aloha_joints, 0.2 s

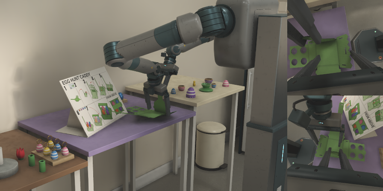R joints 78 34 -105 100 -87 43 -28, 565 -31 132, -4 51 -86, 100 0 -4, 33. L joints 69 28 -105 106 -118 56 -5, 516 28 47, 6 -28 -96, -100 -1 -6, 128. Torso joints 844. Base. Camera -778 1526 661, 66 -70 -26, -73 -69 0
[1.208, 0.486, -1.829, 1.842, -2.054, 0.980, -0.088, 1.00, 1.363, 0.588, -1.830, 1.753, -1.522, 0.758, -0.494, 0.25, 0.844, 0.000, 0.000, 0.000]

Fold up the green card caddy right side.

[1.234, 0.483, -1.815, 1.817, -2.008, 0.986, -0.125, 1.00, 1.363, 0.600, -1.848, 1.801, -1.603, 0.731, -0.441, 0.18, 0.844, 0.000, 0.000, 0.000]
